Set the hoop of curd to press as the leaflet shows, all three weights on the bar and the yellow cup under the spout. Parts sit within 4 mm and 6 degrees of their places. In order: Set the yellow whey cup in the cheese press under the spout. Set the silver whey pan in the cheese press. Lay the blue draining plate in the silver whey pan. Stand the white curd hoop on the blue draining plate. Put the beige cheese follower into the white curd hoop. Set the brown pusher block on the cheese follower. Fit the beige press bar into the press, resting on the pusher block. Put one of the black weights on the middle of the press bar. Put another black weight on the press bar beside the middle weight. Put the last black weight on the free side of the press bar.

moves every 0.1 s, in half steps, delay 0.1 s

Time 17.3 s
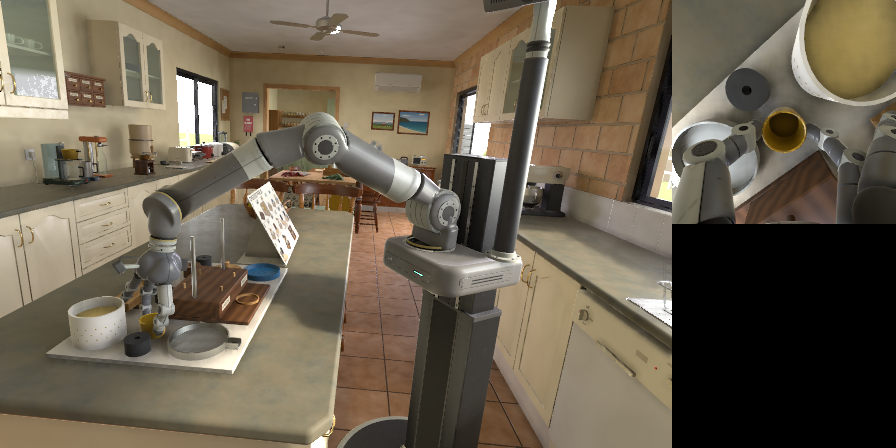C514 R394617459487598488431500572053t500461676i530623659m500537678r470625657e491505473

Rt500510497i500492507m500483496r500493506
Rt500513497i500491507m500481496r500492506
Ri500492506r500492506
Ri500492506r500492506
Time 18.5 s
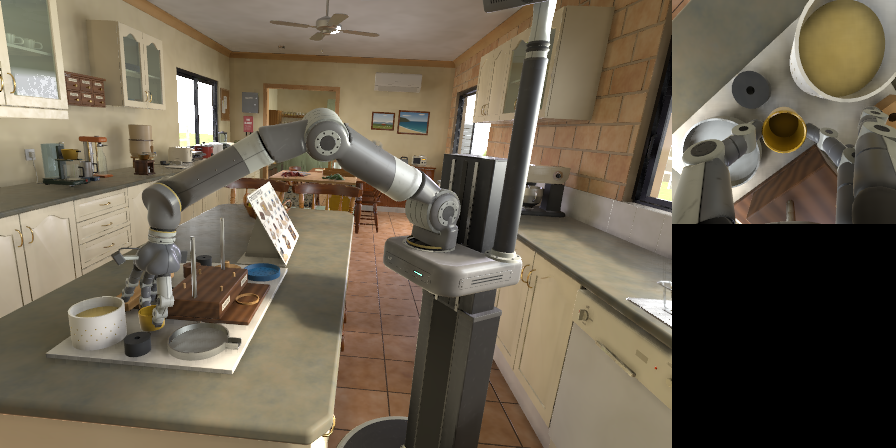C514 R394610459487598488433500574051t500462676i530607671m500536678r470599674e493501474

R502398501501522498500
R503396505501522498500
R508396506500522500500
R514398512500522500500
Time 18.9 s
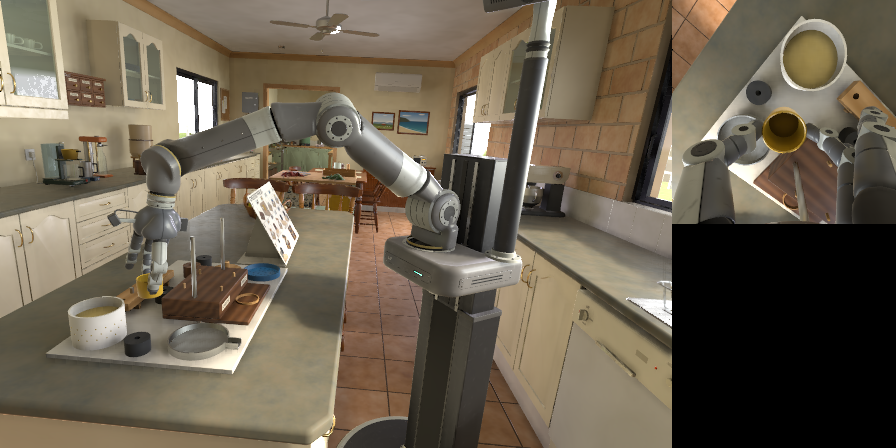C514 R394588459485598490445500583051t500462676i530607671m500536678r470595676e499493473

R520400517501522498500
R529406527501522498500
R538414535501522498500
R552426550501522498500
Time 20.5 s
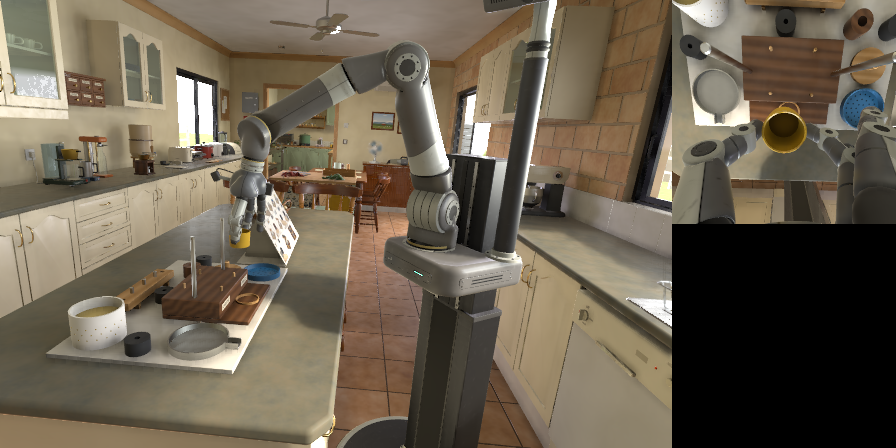C514 R438574502482598502511500599051t500462676i530607671m500536678r470595676e537461486

R514594512500522500500e459526465
R508578506500516500500
R503556503502510501500
R502532501
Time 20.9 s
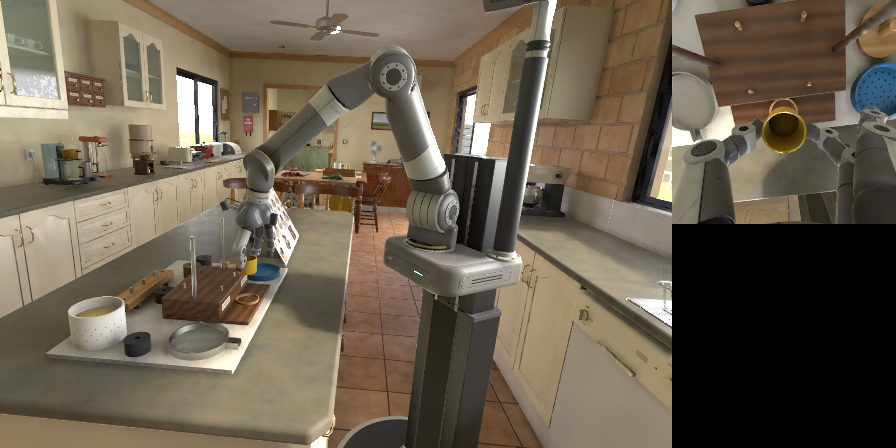C514 R441594505484599504526500597051t500462676i530607671m500536678r470595676e528466480

R502514501
hold
hold
hold
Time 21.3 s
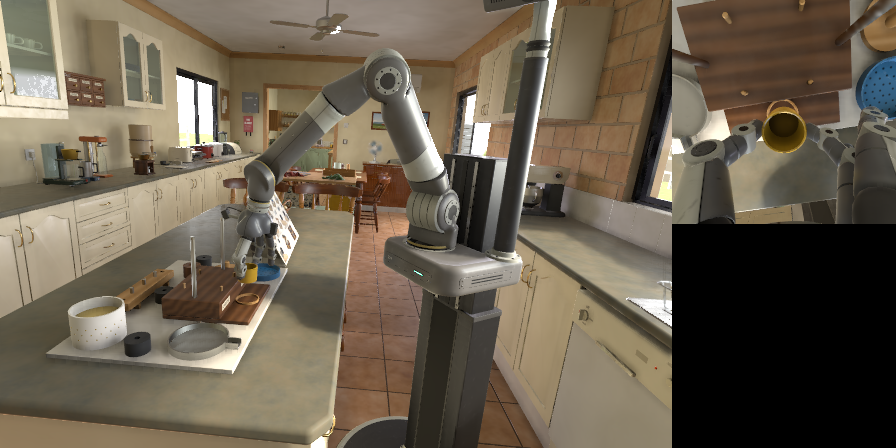C514 R441598505483598505528500596051t500462676i530607671m500536678r470595676e526468479

R500504497
R500512497
R501518498
R501522498
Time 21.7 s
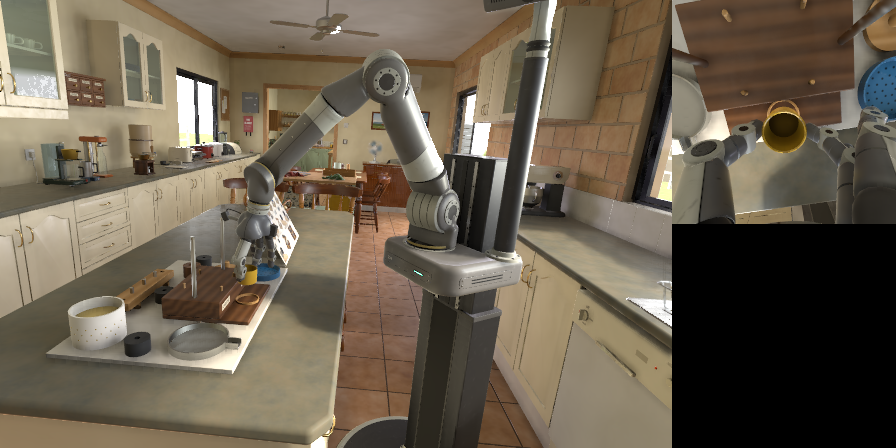C514 R441600505483598505528500596051t500462676i530607671m500536678r470595676e525468478

R500528500
R500532500502500501500
R500534500
R501532498
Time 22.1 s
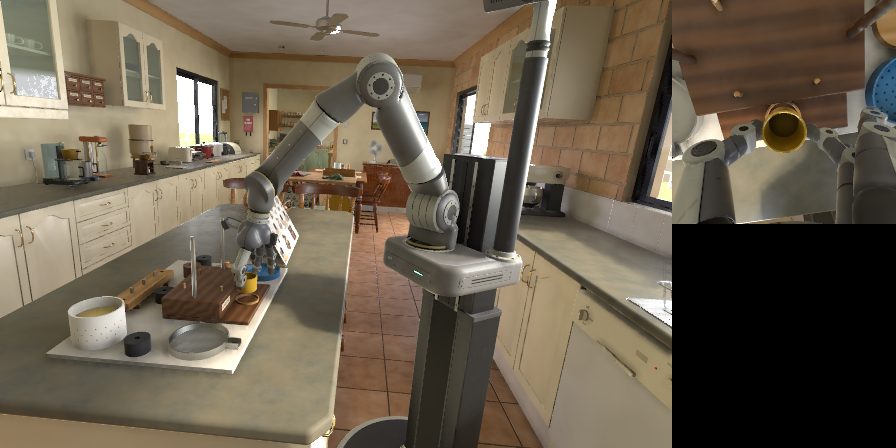C514 R441607505483598506528499596051t500462676i530607671m500536678r470595676e522471477

R500528500
R500524500
R500518500
R500512500
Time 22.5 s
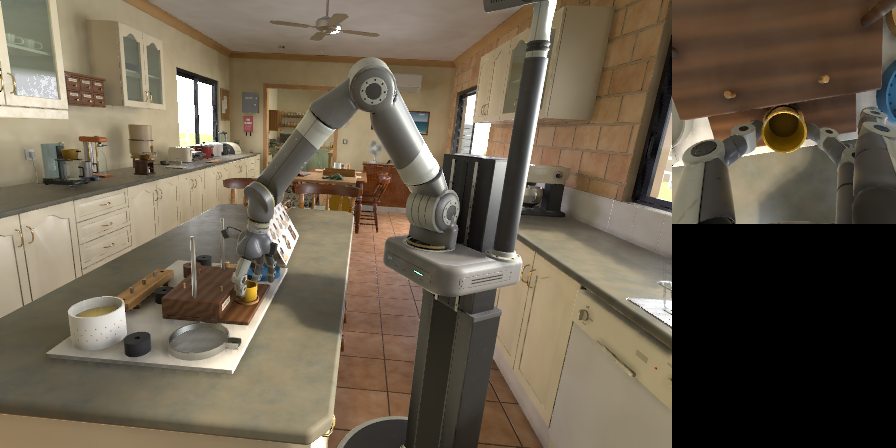C514 R441613505483598506528499596051t500462676i530607671m500536678r470595676e518473477

R500506500
hold
hold
Rt500506499i500501500m500490498
Rt500499500m500499500
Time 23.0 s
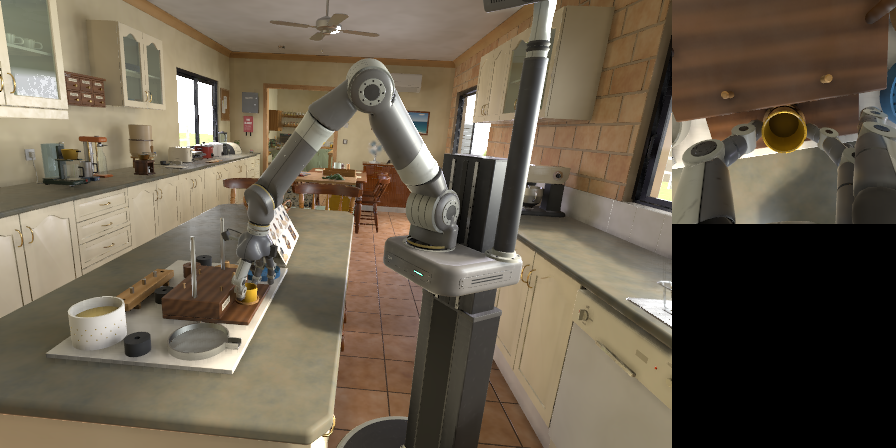C514 R441614505483598506528499596051t500462676i530607671m500536678r470595676e517474477

Rt500498500m500501500
Rt500497500i500500501m500503500
Rt500497500i500498502m500504500
Rt500494500i500504497m500506500r500508496
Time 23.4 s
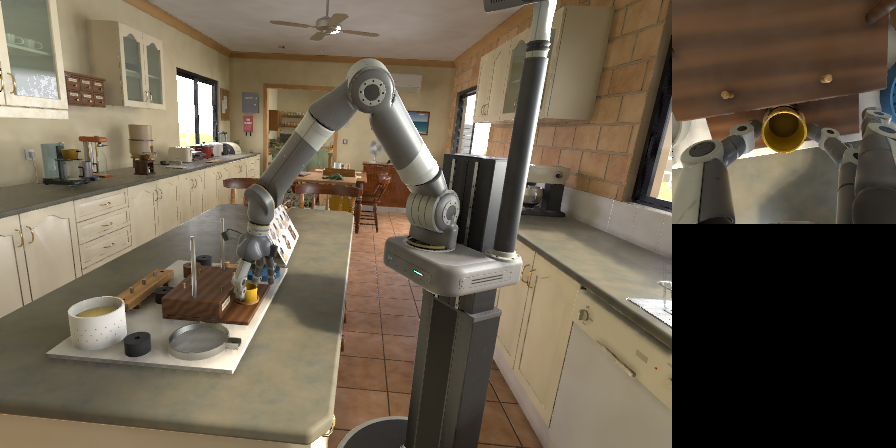C514 R441614505483598506528499596056t500459676i530608670m500539678r470595676e517474477

Ri500507495r500517491
Ri500514489m500503500r500517491
Ri500514489r500516490
Ri500511491r500514489
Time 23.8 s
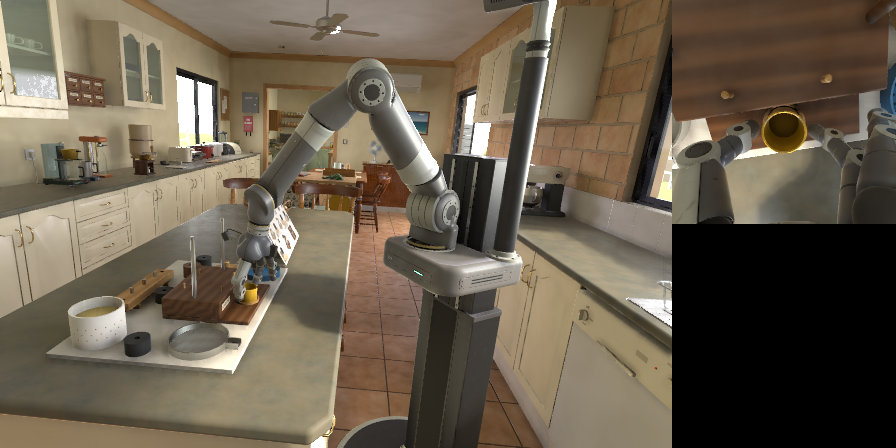C514 R441614505483598506528499596065t500455676i530615665m500543678r470611668e517474477

R500492500i500507494r500511491
R500476500
R500454497500498500500r500504497
R498430493498494499500i500501499
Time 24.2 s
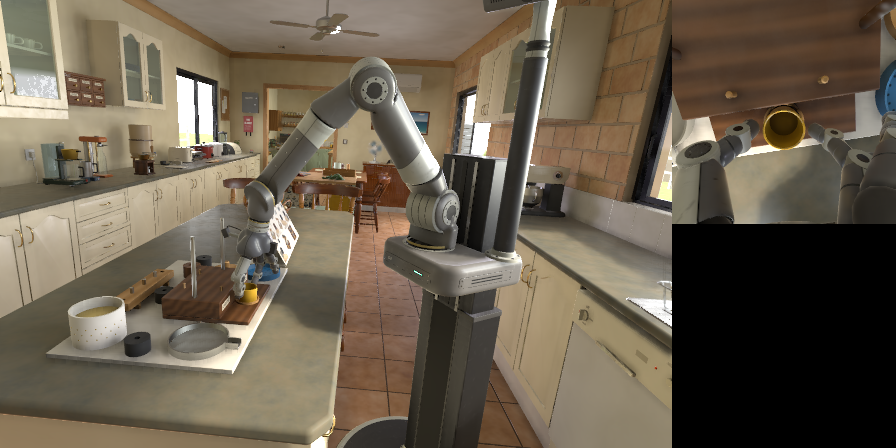C514 R441610505483598506528499596066t500454676i530624658m500543678r470623658e518473477

R494414482500488497500t500495500m500505500
R489406470501478496500
R485408459500468494500t500492500m500508500
R482412450500462494500t500492500m500507500
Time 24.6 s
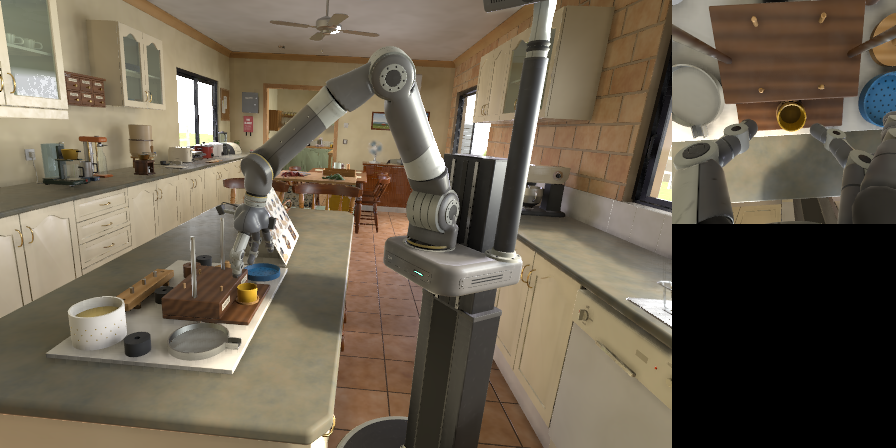C514 R440591499484599503515499599073t500451676i530624657m500547678r470625657e528466479

R478416442501456493500t500493500m500507500
R476420432502450491500t500492500m500508500
R474426428502446491500t500493500
R474432426502444491500t500490500m500509500
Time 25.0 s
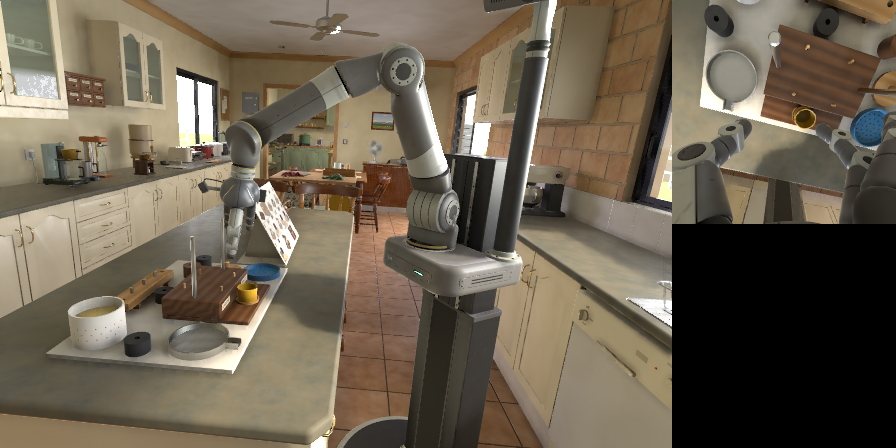C514 R435573486488599500480498598090t500442676i530624657m500556678r470625657e533463482

R472438424502442491500t500493500m500506500
R471446420502440491500t500490500m500510500
R470466417504440493500t500494500m500505500
R472492419505440494500t500488500m500510500
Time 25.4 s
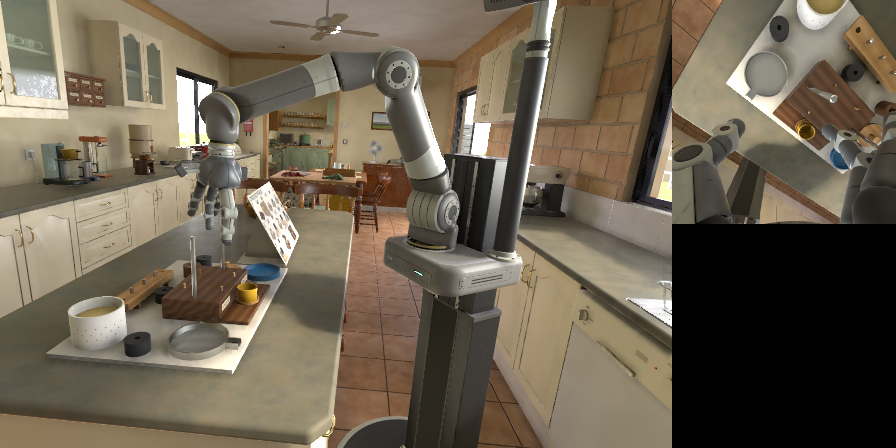C514 R430560469494600498439498580109t500433676i530624657m500566678r470625657e530465480

R475528427504446495500t500495500m500504500
R478564439503456497500t500488500m500511500
R484588457501466498500t500496500m500504500
R490600471501478498500t500490500m500511500
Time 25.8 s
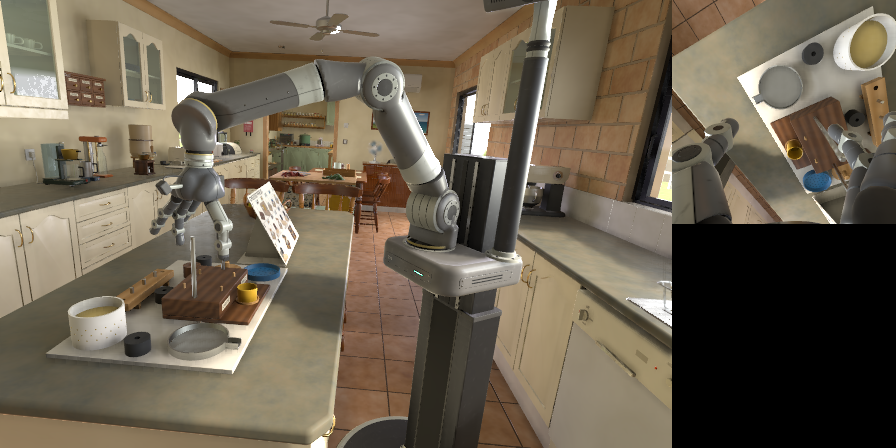C514 R425569454498600500414498551128t500423676i530624657m500575679r470625657e521473474

R496604483500490500500t500496500m500504500
R498606493499496502500t500494500m500508499
R498604499t500494500
R500602500
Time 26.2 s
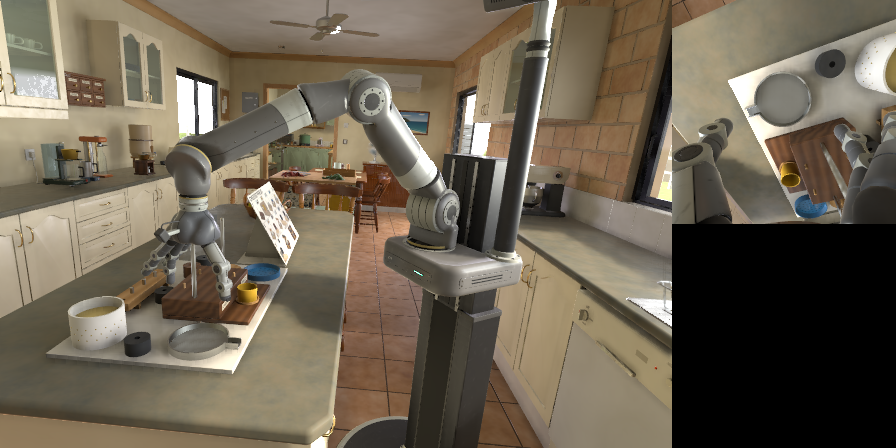C514 R424591450499600501410499543143t500417676i530624657m500582678r470625657e513481469

R502592501m500502500
R500572503
R502546504
R502524501
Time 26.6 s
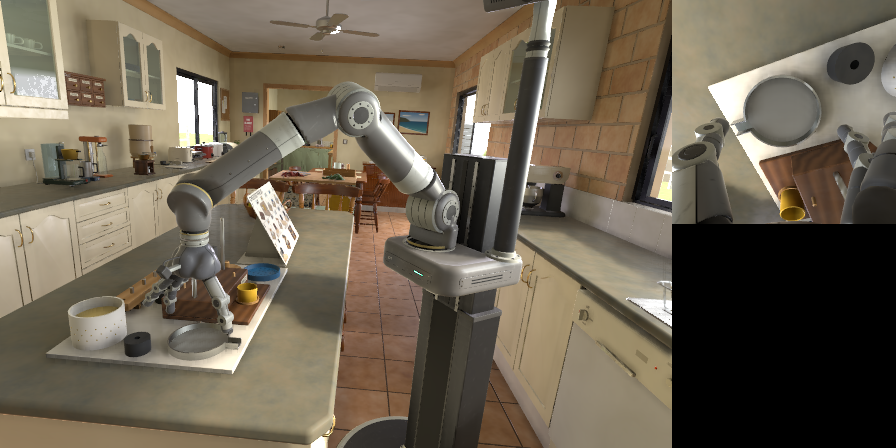C514 R424609450499600501410499543150t500412676i530624657m500586678r470625657e508488466

R502510501
hold
hold
hold
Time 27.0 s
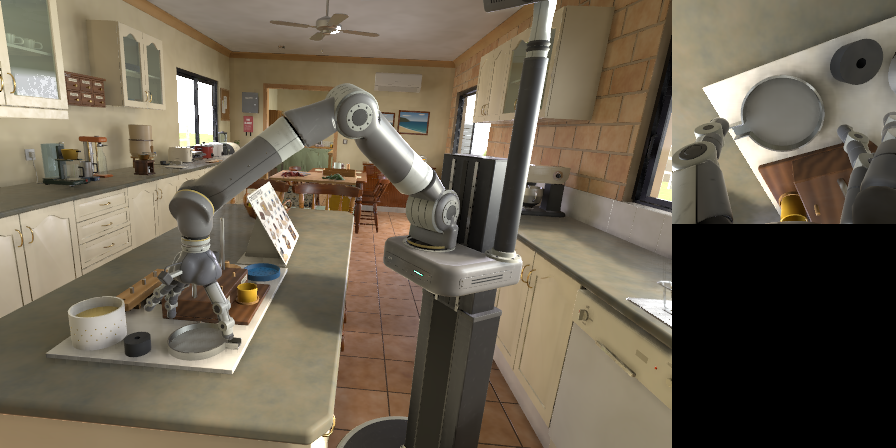C514 R424611451499600500410499544150t500412676i530624657m500586678r470625657e507489466

R500508500
R499518502
R499530502
R500536500
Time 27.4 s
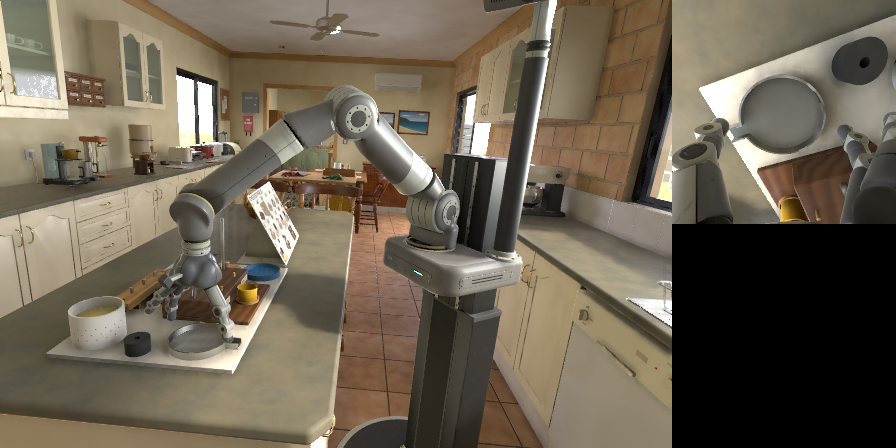C514 R424614451499600501410498544150t500412676i530624657m500586678r470625657e506490466

R501534498
R501524498
R500510500
hold
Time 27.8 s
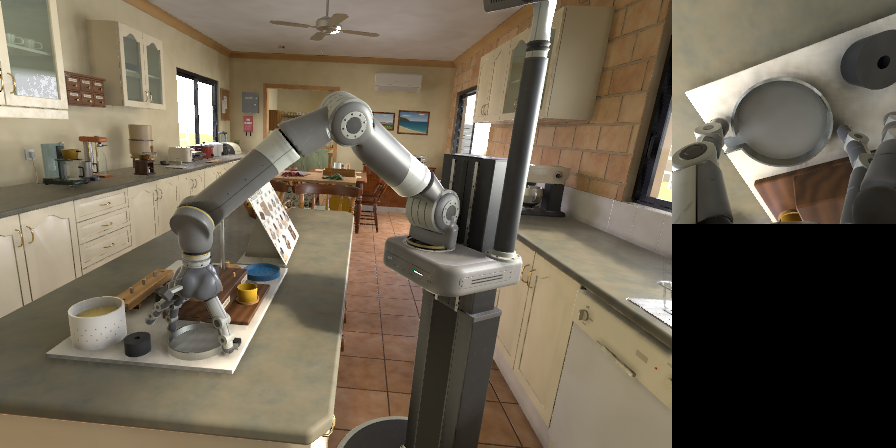C514 R424620451499600501410499544150t500412676i530624657m500586678r470625657e504493465

R500500500
Rt500504500m500495500
Rt500512500m500488500
Rm500488500
Rt500509499m500495500
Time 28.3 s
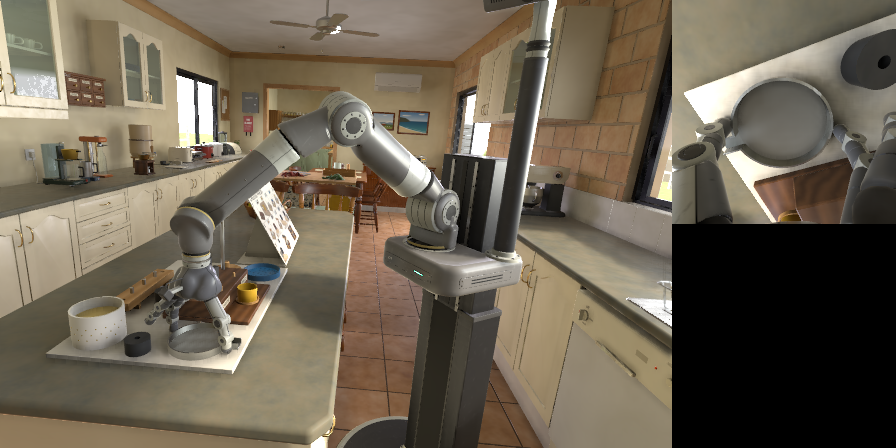C514 R424620451498600500410498544135t500419676i530624657m500577678r470625657e504493465

Rt500498500m500495501
Rt500504503i500495504m500483503r500497502
Rt500512504i500493506m500471503r500493506
Rt500518504i500492506m500470502r500492506
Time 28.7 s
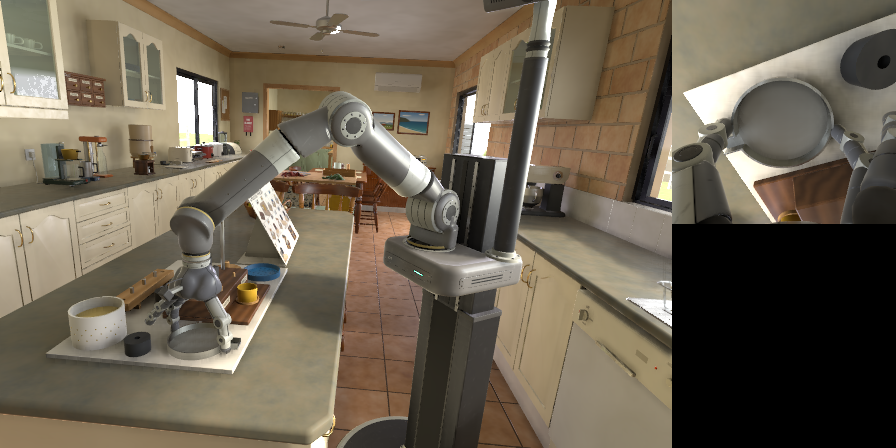C514 R424620451498600500410498544132t500419676i530622659m500574679r470622659e504493465

Rt500520503i500492506m500470501r500492506
Rt500521503i500492506m500470501r500492506
Ri500492505r500492505
Ri500492505m500469501r500492505
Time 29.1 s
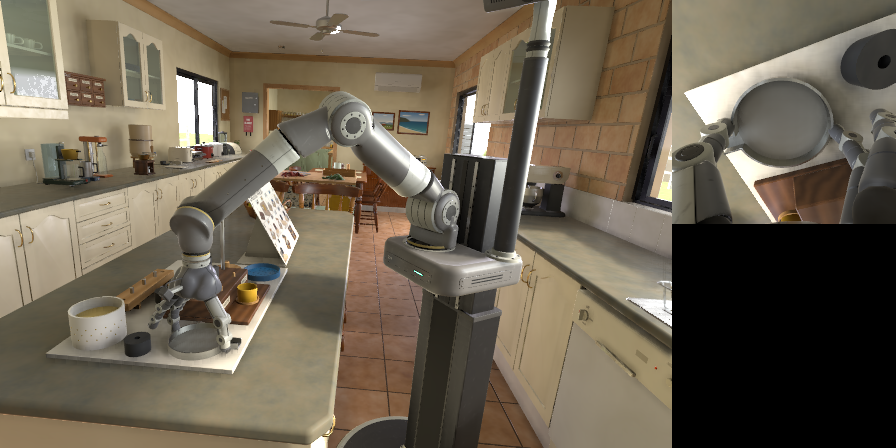C514 R424620451499600500410499544130t500420677i530613666m500573679r470613666e503493465

Ri500492505r500492505
R500498500i500492505r500492505
R500484500i500492504r500492505
R500464500i500492504r500492504
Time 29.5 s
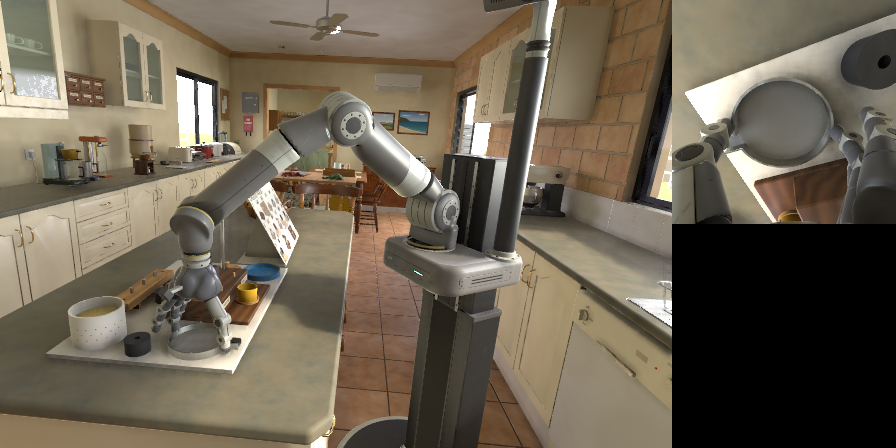C514 R424620451499600500410499544130t500420677i530603672m500574679r470603672e504493465

R500436500i500493504
R500414500
R499400502t500519503r500497501
R499394504
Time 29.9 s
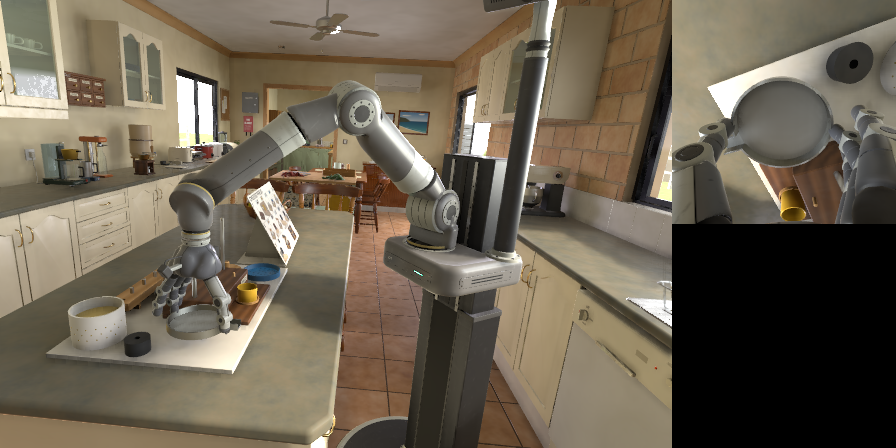C514 R424605451498600500410498544130t500420677i530595676m500573679r470597676e508487467

R499392507501498498500
R498394512
R496394517
R495396525
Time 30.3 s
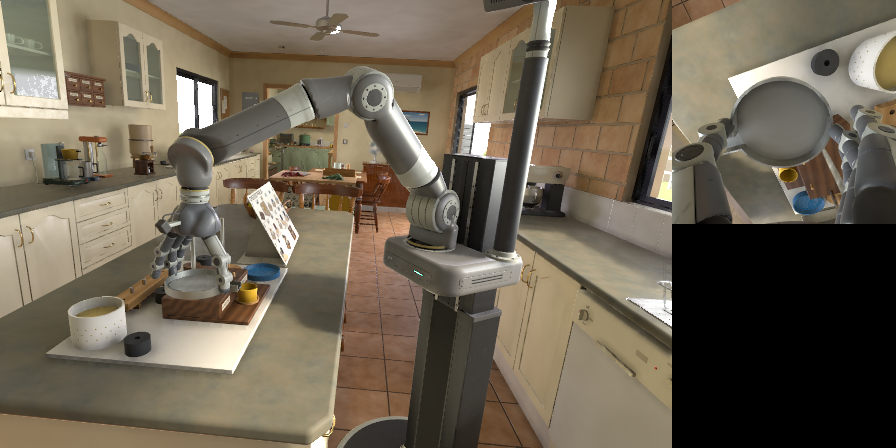C514 R424582452498600501410498543130t500420676i530595677m500573679r470594676e515479471

R494400535
R492404543
R491412558
R487422571
